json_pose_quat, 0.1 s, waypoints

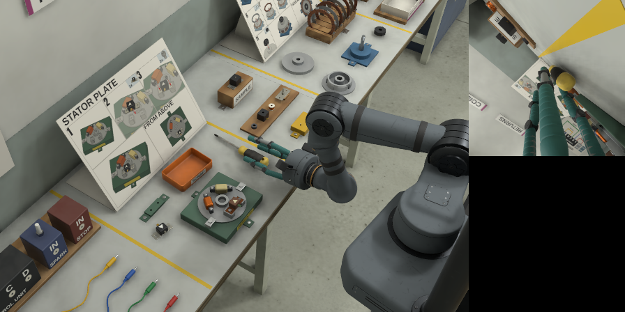R 600 -79 50, 98 2 -20, -20 -2 -98, 57. Base. Camera -126 826 1274, 45 -51 -73, -74 -67 1
{"arm": {"position": [0.600, -0.079, 0.050], "rotation": [0.448, -0.557, 0.539, -0.446], "gripper": 0.057}, "base": [0.000, 0.000, 0.000]}

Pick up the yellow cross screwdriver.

{"arm": {"position": [0.603, -0.080, 0.035], "rotation": [0.443, -0.564, 0.538, -0.442]}, "base": [0.000, -0.001, 0.000]}
